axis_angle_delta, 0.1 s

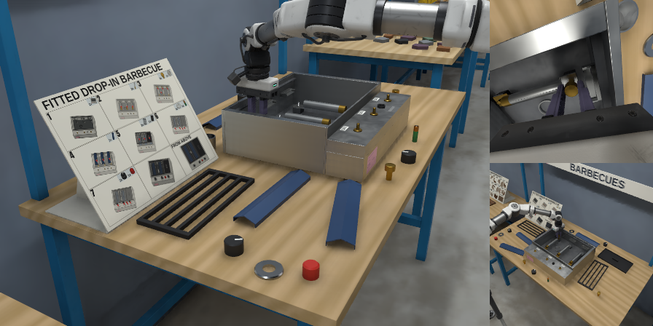R 877 -159 85, 0 0 -100, 100 -8 0, 24. Base. Camera 251 972 543, 46 -78 -42, -86 -50 -2

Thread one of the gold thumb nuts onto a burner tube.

position: -0.1 0.0 -0.4; rotation: -0.01 0.02 -1.00 27.3; gripper: 0.0
base: 0.0 0.0 0.0
